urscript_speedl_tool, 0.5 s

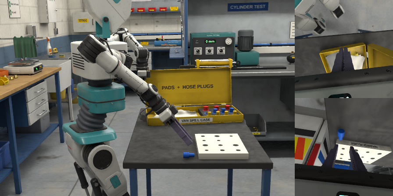R 157 504 1408, 62 78 -4, 6 0 100, 39. L -37 451 1966, 0 100 0, 1 0 100, 3. Base. Camera 576, -1 22 98, 100 3 0

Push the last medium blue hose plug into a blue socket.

speedl(in_tool([0.082, -0.030, 0.055, 0.00, 0.00, 0.00]), a=5) # right
rq_move(177) # right
speedl(in_tool([0.000, 0.000, 0.000, 0.00, 0.00, 0.00]), a=5) # left
rq_move(242) # left
set_base([0.000, 0.000, 0.000])
